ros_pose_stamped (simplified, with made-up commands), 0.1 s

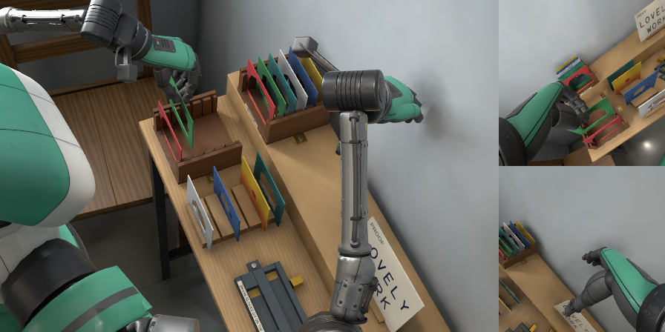R 552 -215 357, 0 0 -100, 100 0 0, 96, tips 15 -12 123, 21 106 124, 4 106 125, -13 107 122, -28 104 102. L 445 106 185, 0 -14 -99, -90 43 -6, 0, tips 16 -39 125, 21 -54 126, 4 -53 125, -13 -50 122, -28 -50 110. Camera -35 -508 1254, 38 34 -86, 74 -66 7
right_pose: {position: {x: 0.5519, y: -0.2148, z: 0.3567}, orientation: {x: -0.707, y: -0.707, z: 0.000, w: 0.001}}
right_gripper: {position: 0.0960}
right_thumb: {thumb_x: 0.0149, thumb_y: -0.0120, thumb_z: 0.1231}
right_index: {index_x: 0.0211, index_y: 0.1056, index_z: 0.1242}
right_middle: {middle_x: 0.0039, middle_y: 0.1063, middle_z: 0.1253}
right_ring: {ring_x: -0.0126, ring_y: 0.1067, ring_z: 0.1216}
right_little: {little_x: -0.0281, little_y: 0.1043, little_z: 0.1022}
left_pose: {position: {x: 0.4454, y: 0.1058, z: 0.1854}, orientation: {x: 0.532, y: -0.844, z: 0.062, w: 0.037}}
left_gripper: {position: 0.0000}
left_thumb: {thumb_x: 0.0157, thumb_y: -0.0391, thumb_z: 0.1246}
left_index: {index_x: 0.0207, index_y: -0.0540, index_z: 0.1256}
left_middle: {middle_x: 0.0039, middle_y: -0.0525, middle_z: 0.1249}
left_ring: {ring_x: -0.0125, ring_y: -0.0503, ring_z: 0.1219}
left_little: {little_x: -0.0275, little_y: -0.0496, little_z: 0.1097}

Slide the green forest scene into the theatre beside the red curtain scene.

right_pose: {position: {x: 0.5518, y: -0.2150, z: 0.3568}, orientation: {x: -0.707, y: -0.707, z: 0.000, w: 0.000}}
left_pose: {position: {x: 0.4456, y: 0.1058, z: 0.1661}, orientation: {x: 0.531, y: -0.844, z: 0.063, w: 0.037}}
left_thumb: {thumb_x: 0.0160, thumb_y: -0.0431, thumb_z: 0.1235}
left_index: {index_x: 0.0211, index_y: -0.0510, index_z: 0.1244}
left_middle: {middle_x: 0.0040, middle_y: -0.0511, middle_z: 0.1246}
left_ring: {ring_x: -0.0125, ring_y: -0.0494, ring_z: 0.1217}
